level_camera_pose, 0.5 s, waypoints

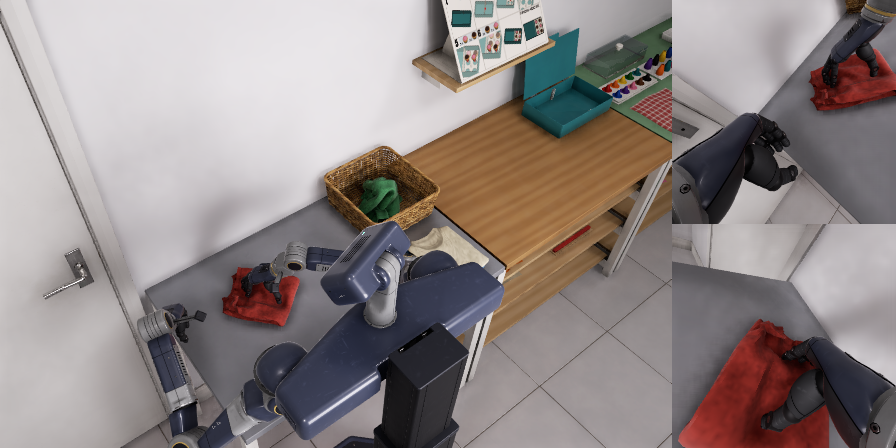R -233 1568 1174, -2 100 -4, -95 0 32, 94, tips 16 -9 123, 21 94 127, 4 106 126, -13 107 122, -28 103 103. L -422 1466 976, 11 99 3, 20 0 -98, 30, tips 15 -24 125, 21 -69 125, 4 -69 125, -12 -70 122, -27 -72 109. Base. Camera 2389, 0 73 69, 100 0 0
R442892544498600496405500532094t500500500i500500500m500500500r500500500l500500500 L394867494511599503520500402030t500500500i500500500m500500500r500500500l500500500 B500500500

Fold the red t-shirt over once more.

R442893543500600496405501532096t500497500i501513496m500500499r501500500l500502500 Lr499500500l500500501
